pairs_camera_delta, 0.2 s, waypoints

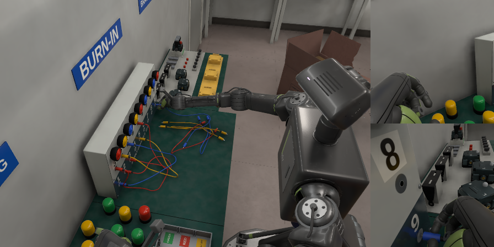R -148 -95 1580, -68 43 59, 20 -67 72, 0, tips 16 37 106, 18 58 108, 7 46 63, -10 43 55, -22 42 51. L -198 324 821, -12 25 96, 91 42 1, 10, tips 18 -30 106, 18 -65 108, 6 -44 74, -10 -40 67, -21 -39 59. Base. Camera 1030, 1 -74 -67

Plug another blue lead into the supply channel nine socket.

R: position x=-2 y=+0 z=-4 rotation rx=+0.0 ry=-0.1 rz=+0.1 thumb thumb_x=+5 thumb_y=+17 thumb_z=-10 index index_x=+4 index_y=-16 index_z=-11 middle middle_x=+0 middle_y=+0 middle_z=+0 ring ring_x=+0 ring_y=+0 ring_z=+1 little little_x=+0 little_y=+0 little_z=+0 | L: position x=+0 y=+0 z=+0 grip=+1 thumb thumb_x=+0 thumb_y=+0 thumb_z=+0 index index_x=+0 index_y=+0 index_z=+0 middle middle_x=+0 middle_y=+0 middle_z=+0 ring ring_x=+0 ring_y=+0 ring_z=+0 little little_x=+0 little_y=-1 little_z=+0 | base forward=+0 left=+0 turn_left=+0.0
